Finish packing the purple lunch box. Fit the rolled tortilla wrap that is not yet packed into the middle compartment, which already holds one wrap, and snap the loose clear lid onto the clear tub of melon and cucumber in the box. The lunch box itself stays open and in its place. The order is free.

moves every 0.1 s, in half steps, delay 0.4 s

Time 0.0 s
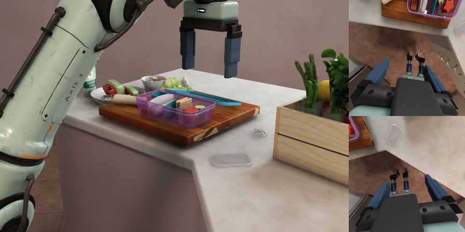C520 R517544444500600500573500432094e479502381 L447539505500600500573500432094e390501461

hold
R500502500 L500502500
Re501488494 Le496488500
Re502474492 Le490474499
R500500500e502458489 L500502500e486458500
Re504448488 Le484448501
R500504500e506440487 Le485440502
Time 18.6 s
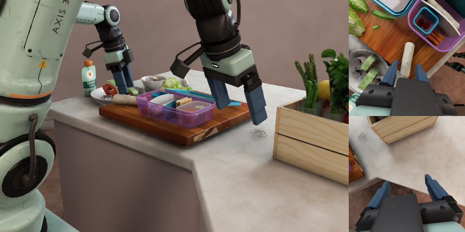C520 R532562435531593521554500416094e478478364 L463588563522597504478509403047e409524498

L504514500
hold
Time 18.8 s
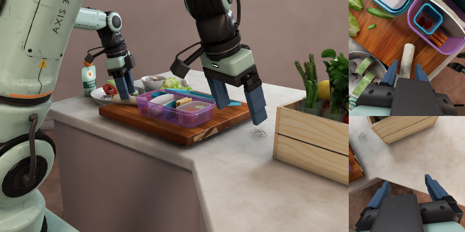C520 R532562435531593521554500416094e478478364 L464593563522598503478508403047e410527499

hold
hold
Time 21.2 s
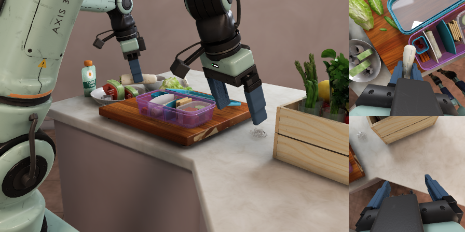C520 R532562435531593521554500416094e478478365 L473577556521597509520504402025e414517493

L551502460496456498500
L547504463496456498500
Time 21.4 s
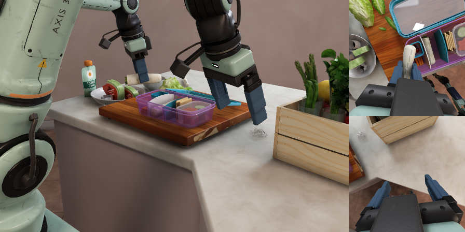C520 R532562435531593521554500416094e478478364 L477576552519598511534504406025e416515490

L549506462497458499500
L551510458497462499500
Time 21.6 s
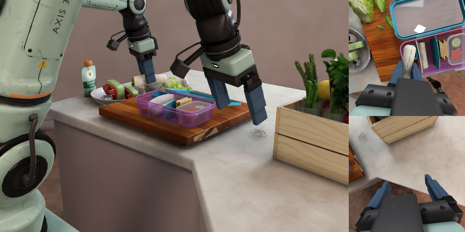C520 R532562435531593521554500416094e478478364 L482576549518598513547503412025e419513488

L543514463497472499500
L530514473500480500500
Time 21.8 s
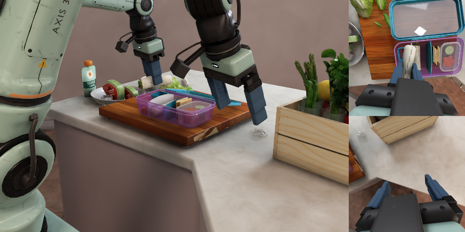C520 R532562435531593521554500416094e478478364 L487576545517598514558501419025e422513485

L516508488500490500500
hold
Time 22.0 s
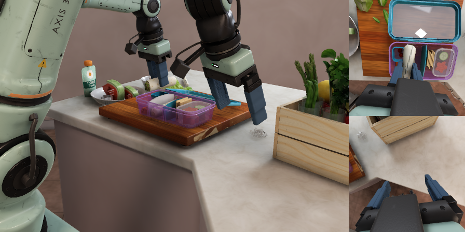C520 R532562435531593521554500416094e478478364 L491577542515598515568500427025e426513483

hold
hold
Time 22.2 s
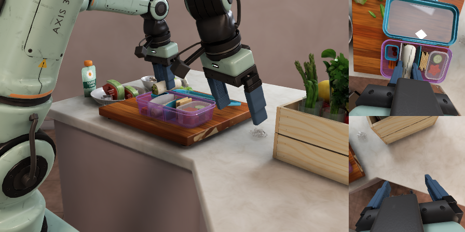C520 R532562435531593521554500416094e478478364 L495579538514598516575500434025e430515480

L498512501
L498522504
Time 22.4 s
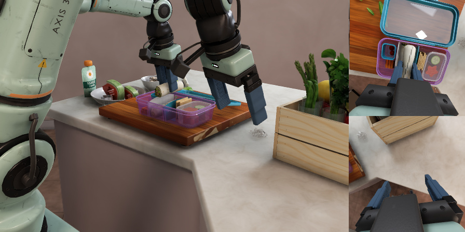C520 R532562435531593521554500416094e478478364 L496579537513598516576500435025e431515480

L498536504
L500538504
L500538500
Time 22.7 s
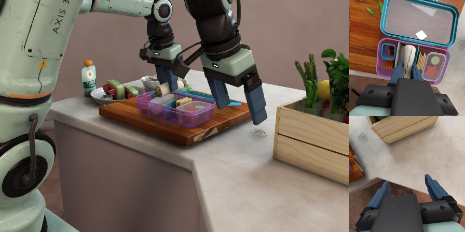C520 R532562435531593521554500416094e478478364 L496579537514598516576500435025e431515480

L500534500
L500528500
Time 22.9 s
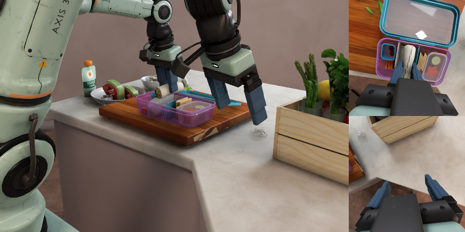C520 R532562435531593521554500416094e478478364 L496581537513598516576500435025e431515480

L500520500
L500512500
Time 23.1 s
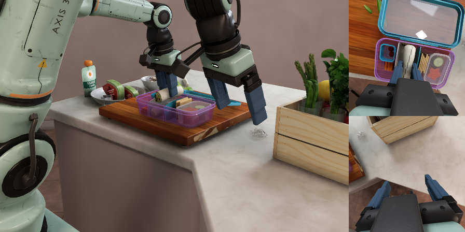C520 R532562435531593521554500416094e478478364 L496584538514598516576500435025e431517481

L500506500500500500509
hold
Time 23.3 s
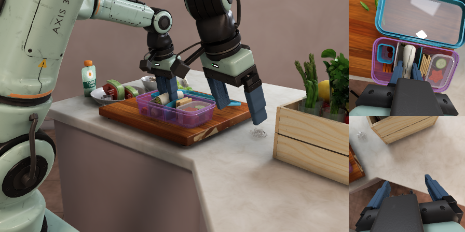C520 R532562435531593521554500416094e478478364 L496587538513598516576500435025e431517481

hold
hold
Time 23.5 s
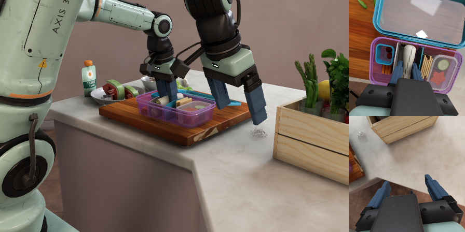C520 R532562435531593521554500416094e478478364 L496590538514598516576500435025e431518481

L500496500
L500486500
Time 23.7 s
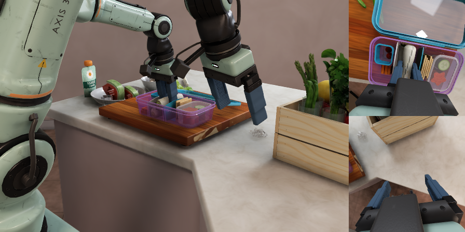C520 R532562435531593521554500416094e478478364 L496590538514598516576500435033e431518481

L500472500
L500464500
